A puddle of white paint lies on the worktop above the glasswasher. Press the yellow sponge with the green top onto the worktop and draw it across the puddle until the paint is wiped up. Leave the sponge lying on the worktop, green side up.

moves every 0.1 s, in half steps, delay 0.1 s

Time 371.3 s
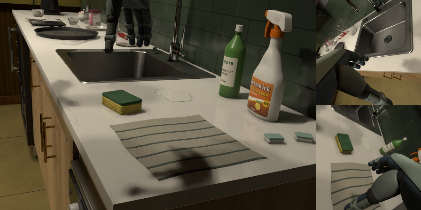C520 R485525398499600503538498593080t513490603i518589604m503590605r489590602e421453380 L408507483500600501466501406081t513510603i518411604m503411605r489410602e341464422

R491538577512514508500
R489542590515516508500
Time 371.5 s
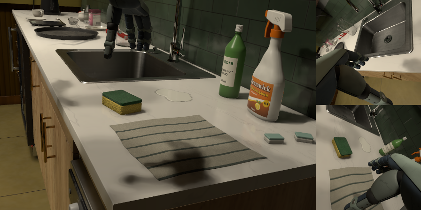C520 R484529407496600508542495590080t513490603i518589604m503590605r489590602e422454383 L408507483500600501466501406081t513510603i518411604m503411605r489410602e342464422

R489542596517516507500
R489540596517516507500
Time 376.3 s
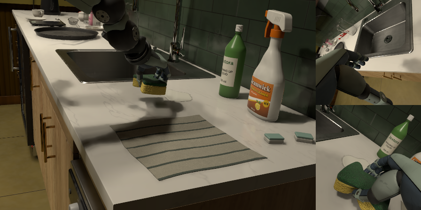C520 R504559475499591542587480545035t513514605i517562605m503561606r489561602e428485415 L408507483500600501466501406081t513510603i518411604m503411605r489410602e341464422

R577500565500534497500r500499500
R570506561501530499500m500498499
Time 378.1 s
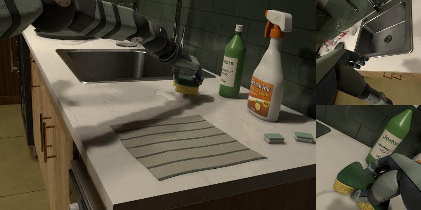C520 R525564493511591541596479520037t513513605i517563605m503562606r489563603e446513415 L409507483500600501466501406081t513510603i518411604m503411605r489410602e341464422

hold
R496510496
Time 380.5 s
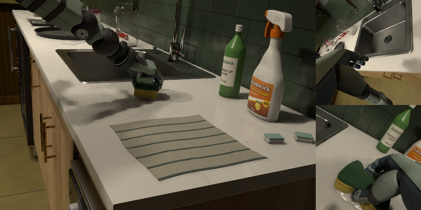C520 R495566489511591541596479520038t513513605i517564605m503563606r489567602e418495422 L408507483500600501466501406081t513510603i518411604m503411605r489410602e342463422

R563468529r501500500
R579490531
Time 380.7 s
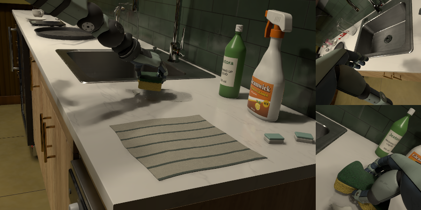C520 R504562494511591541596480520038t513513605i517564605m503563606r489567602e424497422 L408507483500600501466501406081t513510603i518411604m503411605r489410602e341463422

R578504530
R561520523
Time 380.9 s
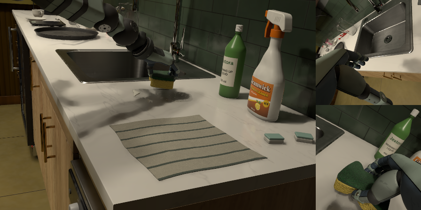C520 R513564497511591540596480520038t513513605i517564605m503563606r490567602e433504421 L409508483500600501466501406081t513510603i518411604m503411605r489410602e341463422

R539528516
R517530507
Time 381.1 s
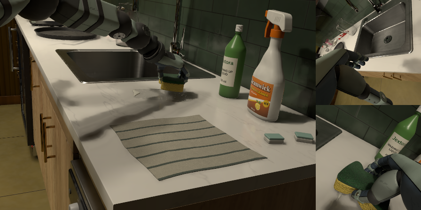C520 R516567498511591540596480520038t513513605i517564605m503563606r490567602e440513419 L409508483500600501466501406081t513510603i518411604m503411605r489410602e341463422

R501524499
R492512497
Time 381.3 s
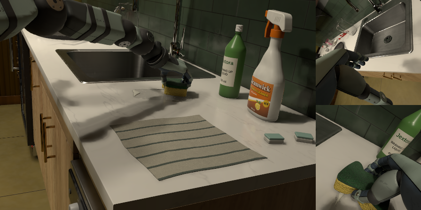C520 R517569498511591541596479520038t513513605i517564605m503563606r490567602e442516418 L409507483500600501466501406081t513510603i518411604m503411605r489410602e341463422

R485506495
R480504496
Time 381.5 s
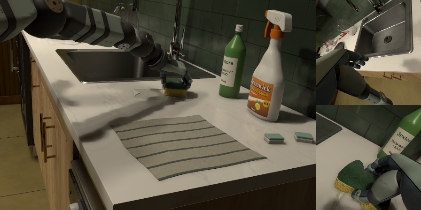C520 R516570498511591541596479520038t513513605i517564605m503563606r490568602e441516419 L408507483500600501466501406081t513510603i518411604m503411605r489410602e341463422

R475504496
R468502494
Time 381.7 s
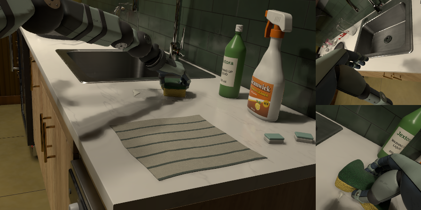C520 R514570498512591541596479520038t513513605i517564605m503563606r490568602e439514420 L409507483500600501466501406081t513510603i518411604m503411605r489410602e341463422

R462502494
R456502493
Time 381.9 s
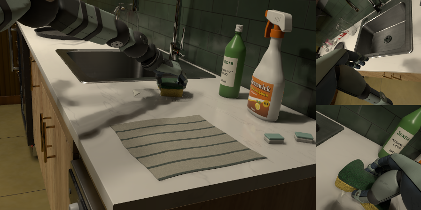C520 R510570497512590541596479520038t513513605i517564605m503563606r490568602e435510421 L409507483500600501466501406081t513510603i518411604m503411605r489410602e341463422

R452502492
R447504491e454482514
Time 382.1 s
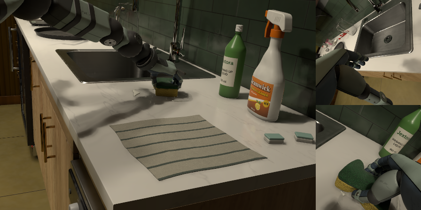C520 R507570497512590541596479520038t513513605i517564605m503563606r490568602e431507422 L408507483500600501466501406081t513510603i518411604m503411605r489410602e341463422

R445504490
R443502487
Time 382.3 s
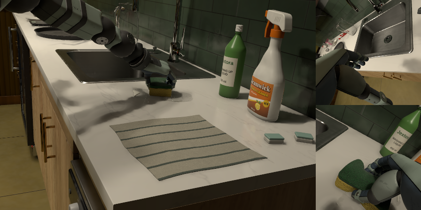C520 R501570496512590541596479520038t513514605i517564605m504564606r490568602e426505423 L409507483500600501466501406081t513510603i518411604m503411605r489410602e341464422

R444502485r499500500
R444502485
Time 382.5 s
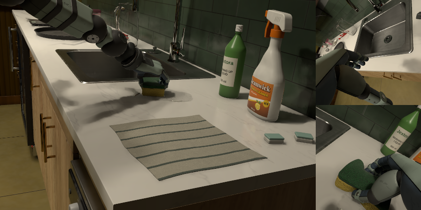C520 R496570495512590541596479520038t513514605i517564605m504564606r490568602e421502424 L408507483500600501466501406081t513510603i518411604m503411605r489410602e342464422

R450500483
R476480482e488470492
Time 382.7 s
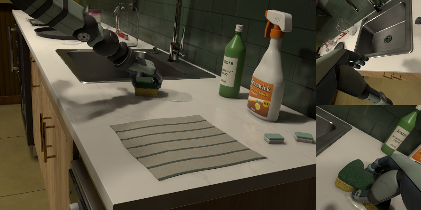C520 R492570494511590541596479520038t513514605i517564605m504564606r489569602e416499424 L408507483500600501466501406081t513510603i518411604m503411605r489410602e342464422

R508458482e509466486
R546456480e536480487
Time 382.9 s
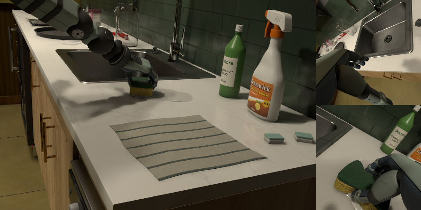C520 R493566492511591541596479520038t513513605i517564605m503563606r489568602e417495423 L408507483500600501466501406081t513510603i518411604m503411605r489410602e342464422

R572468479
R585482478
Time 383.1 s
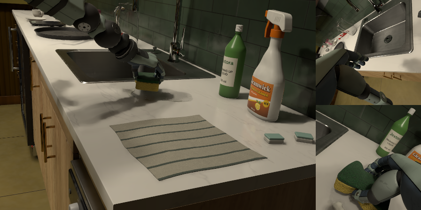C520 R500562490511591541596479520038t513513605i517564605m503564606r489568602e422494421 L408507483500600501466501406081t513510603i518411604m503411605r489410602e342464422

R589492480
R588500481
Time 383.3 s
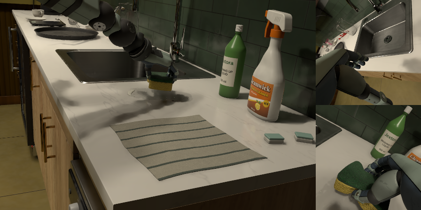C520 R512562487511591541596480520038t513513605i517564605m503564606r489568602e430496419 L409507483500600501466501406081t513510603i518411604m503411605r489410602e342464422

R585508481
R569518484
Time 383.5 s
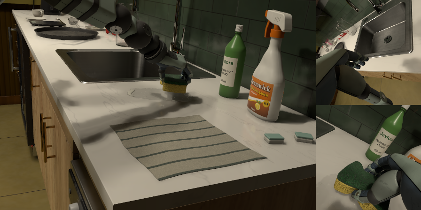C520 R522564485511591541596480520038t513513605i517564605m503564606r489568602e438500417 L409507483500600501466501406081t513510603i518411604m503411605r489410602e341464422

R547528487
R523530493
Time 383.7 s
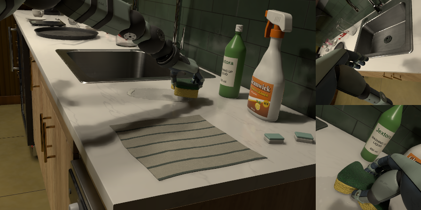C520 R526567484511591540596480520038t513513605i517564605m503564606r489568602e443505416 L409507483500600501466501406081t513510603i518411604m503411605r489410602e341464422

R504526496
R492514500
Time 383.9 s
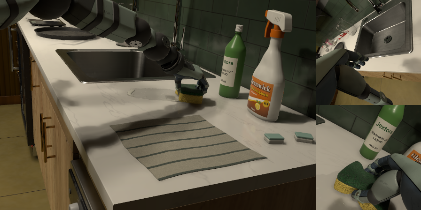C520 R527569484511591541596479520038t513513605i517564605m503563606r489568602e445508415 L409507483500600501466501406081t513510603i518411604m503411605r489410602e341464422

R485508498
R479504497
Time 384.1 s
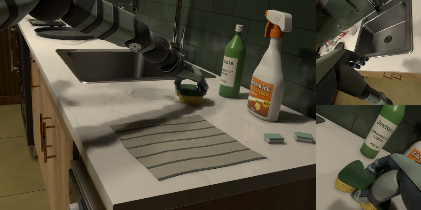C520 R526570484512591541596479520038t513513605i517564605m503564606r489569602e444508416 L408507483500600501466501406081t513510603i518411604m503411605r489410602e341463422

R473504497
R468504494
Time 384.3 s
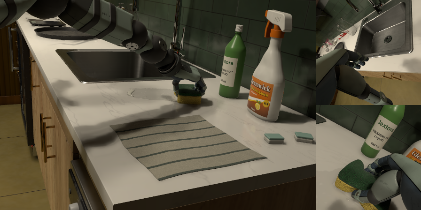C520 R524570484512590541596479520038t513513605i517564605m503564606r489569602e442506416 L409507483500600501466501406081t513510603i518411604m503411605r489410602e341464422

R462502494
R455502492
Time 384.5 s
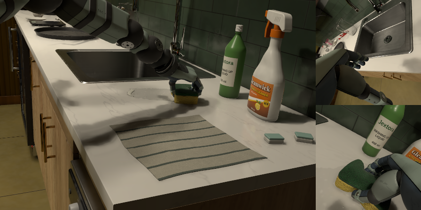C520 R520570483512590541596479520038t513513605i517564605m503564606r489569602e439503417 L409507483500600501466501406081t513510603i518411604m503411605r489410602e341464422

R451502493
R445502493
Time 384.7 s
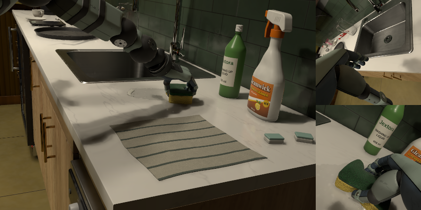C520 R515570483512590541596479520038t513513605i517564605m503564606r489569602e436500418 L408507483500600501466501406081t513510603i518411604m503411605r489410602e341464422

R441504491e452484516
R438504494e453484513
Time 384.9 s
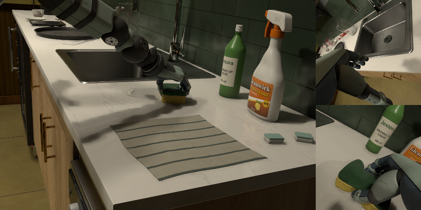C520 R511570482512590541596479520038t513513605i517564605m503564606r489569602e431498420 L409507483500600501466501406081t513510603i518411604m503411605r489410602e341464422

R437502495e451486511
R435502499e453488510
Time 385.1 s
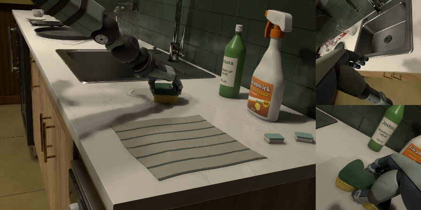C520 R504570482512590541596479520038t513514605i517564605m503564606r489569602e425496421 L409507483500600501466501406081t513510603i518411604m503411605r489410602e341464422

R435504502e456490507
R437504505e461490505
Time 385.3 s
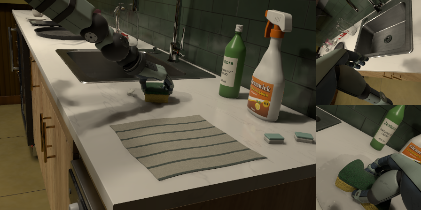C520 R499570482512590541596479520038t513514605i517564605m503564606r489569602e420494421 L409507483500600501466501406081t513510603i518411604m503411605r489410602e342464422

R440500505e469488501
R454486506e483478493
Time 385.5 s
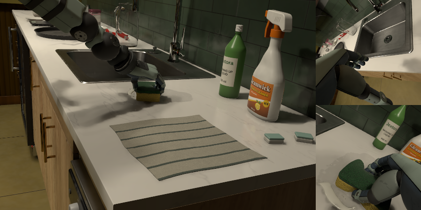C520 R493570483511590541596479520038t513514605i517564605m503564606r489569602e417492421 L409507483500600501466501406081t513510603i518411604m503411605r489410602e342464422

R466472507e495472488
R467468508499500499500e496470487
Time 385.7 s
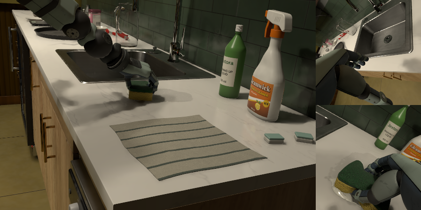C520 R489566484511590541596479520038t513513605i517564605m503564606r489568602e416489420 L409508483500600501466501406081t513510603i518411604m503411605r489410602e342464422

R461474510e495478491
R460494512e497492497
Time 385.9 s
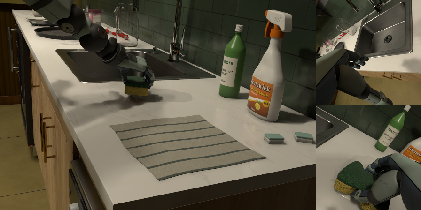C520 R485564486512591541596479520038t513513605i517564605m503564606r489568602e415486419 L409507483500600501466501406081t513510603i518411604m503411605r489410602e342463422

R465514512
R480526507
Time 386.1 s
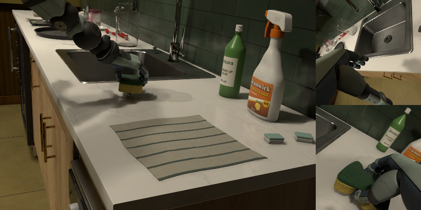C520 R482567487512591541596479520038t513513605i517564605m503564606r489568602e415486419 L408507483500600501466501406081t513510603i518411604m503411605r489410602e342463422

R493530501
R497520497
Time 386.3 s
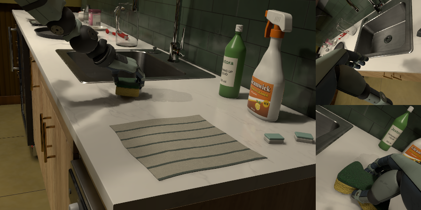C520 R482570487512591541596478520038t513513605i517564605m503563606r489568602e415488420 L408507483500600501466501406081t513510603i518411604m503411605r489410602e342464422

hold
hold
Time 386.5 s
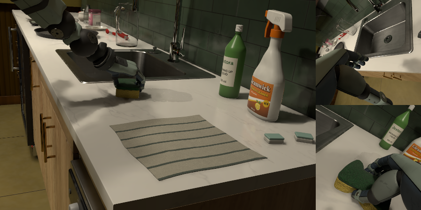C520 R482570487512590541596478520038t513513605i517564605m503563606r489568602e415488420 L408507483500600501466501406081t513510603i518411604m503411605r489410602e342463422

hold
hold
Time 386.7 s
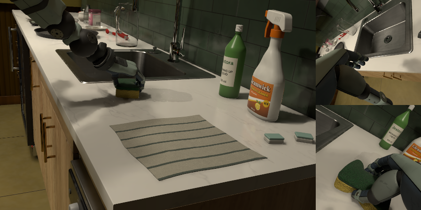C520 R482570487512590541596478520038t513513605i517564605m503563606r489568602e415489420 L408507483500600501466501406081t513510603i518411604m503411605r489410602e342464422

hold
hold
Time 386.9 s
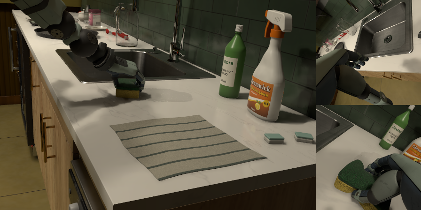C520 R482570487512590541596478520038t513513605i517564605m503563606r489568602e415489420 L408507483500600501466501406081t513510603i518411604m503411605r489410602e342464422

hold
R497498500t499506500m500497500
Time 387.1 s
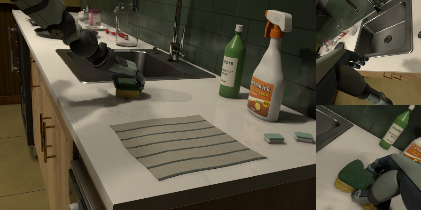C520 R482570487512590541596478520038t513513605i517564605m503563606r489568602e415489420 L408507483500600501466501406081t513510603i518411604m503411605r489410602e342464422

R497494500t499504500i500498500m500499500r500499500
Rt500499500i501503500m500504500r500501500
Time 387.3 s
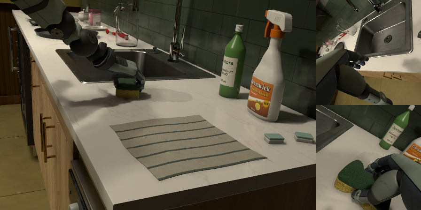C520 R482569487512591541596479520041t512511605i517565606m503565606r489568602e415488420 L409507483500600501466501406081t513510603i518411604m503411605r489410602e342464422

Rt500494499i500508500m500509499r500505500
R497498497t500491499i500511500m500512499r501509500
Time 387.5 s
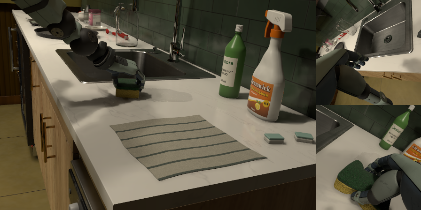C520 R482569487512591541596479520049t513507605i518569606m503569606r489570602e415488420 L409507483500600501466501406081t513510603i518411604m503411605r489410602e342464422

Rt500489499i500514499m500515499r501513499
Rt500487499i500515498m500515499r500511499
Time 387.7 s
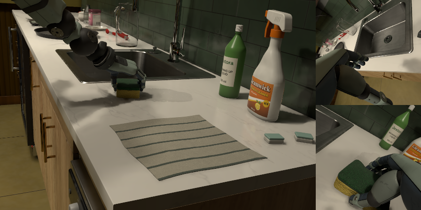C520 R482569487512591541596479520068t513500604i518580605m503580605r490580602e415488420 L408507483500600501466501406081t513510603i518411604m503411605r489410602e342463422

Rt500488499i500512499m500509500r500509500
Rt500495500i500504500
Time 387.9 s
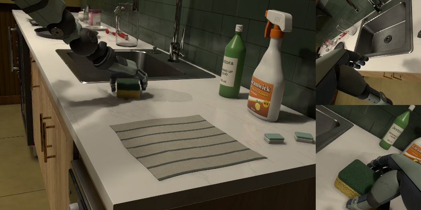C520 R482569487512591541596479520080t513491604i518589604m503586605r489585602e415488420 L409507483500600501466501406081t513510603i518411604m503411605r489410602e342463422

Ri500498501
Rt500502501m500499500
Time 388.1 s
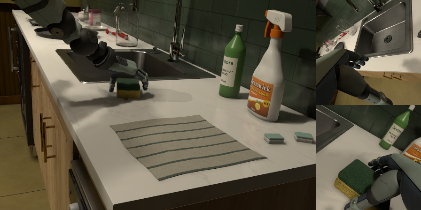C520 R482569487512591541596479520080t513491604i518587605m503586605r490587602e415488420 L409507483500600501466501406081t513510603i518411604m503411605r489410602e341463422

R497494500
R499484499e509492495
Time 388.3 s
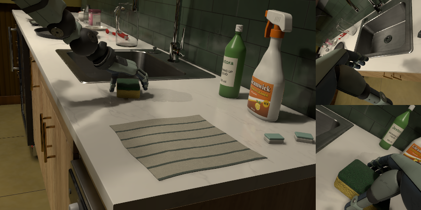C520 R482569487512591541596479520080t513492604i518586605m503586605r490587602e415488420 L409507483500600501466501406081t513510603i518411604m503411605r489410602e341463422

R497468497e515480487
R499446493
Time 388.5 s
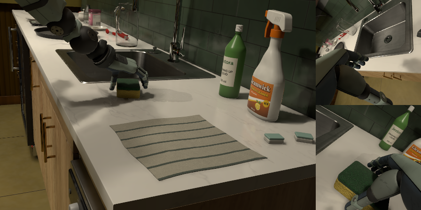C520 R482566487512591541596479520080t513493604i518586605m503586605r490587602e416485418 L409507483500600501466501406081t513510603i518411604m503411605r489410602e341463422

R498430489
R498414480
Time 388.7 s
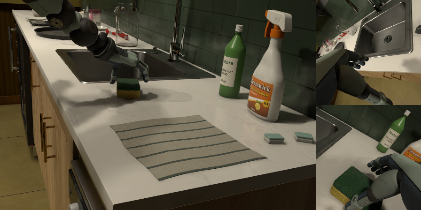C520 R482557485511591541596479520080t513493604i518586605m503586605r490587602e415480416 L409507483500600501466501406081t513510603i518411604m503411605r489410602e342464422

R500410470
R504418459
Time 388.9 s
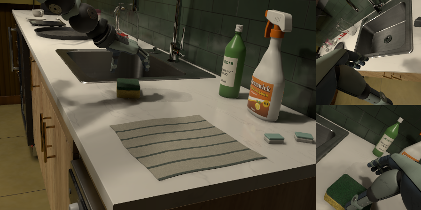C520 R482550483512591541596479520080t513493604i518586605m503586605r490587602e414474411 L408507483500600501466501406081t513510603i518411604m503411605r489410602e342464422

R505436455
R505456461
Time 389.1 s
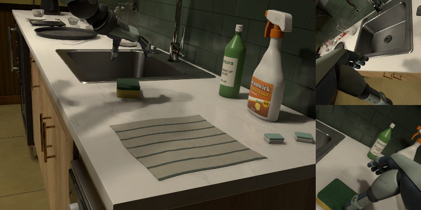C520 R483543478512591541596479520080t513493604i518586605m503586605r490587602e413469406 L408507483500600501466501406081t513510603i518411604m503411605r489410602e342464422

R500472470
R498486483
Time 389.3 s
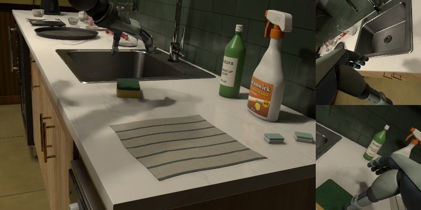C520 R483539475511591541596479520080t513493604i518586605m503586605r490587602e413466404 L409507483500600501466501406081t513510603i518411604m503411605r489410602e342464422

hold
hold
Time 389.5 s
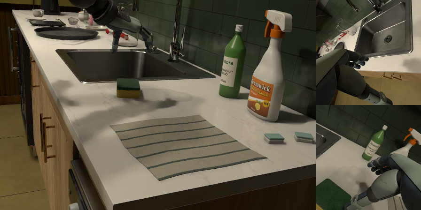C520 R483539474511591541596479520080t513493604i518586605m503586605r490587602e412465403 L409507483500600501466501406081t513510603i518411604m503411605r489410602e342464422

hold
hold
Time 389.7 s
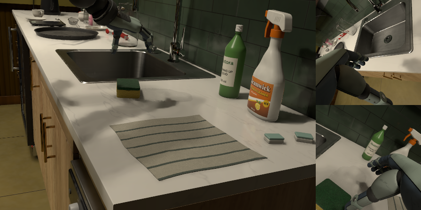C520 R483539474511591541596479520080t513493604i518586605m503586605r490587602e413465403 L409508483500600501466501406081t513510603i518411604m503411605r489410602e342464422

hold
R499498499
